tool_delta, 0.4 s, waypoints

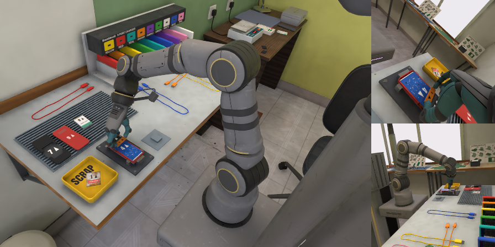R -134 546 496, 10 99 -5, -48 0 -88, 21, tips 14 16 91, 14 61 92, 5 37 54. Base. Camera 586, 7 67 74, 99 -11 0

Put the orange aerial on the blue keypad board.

R561508509498503510485t500507498i501493497m500499501 B500500500
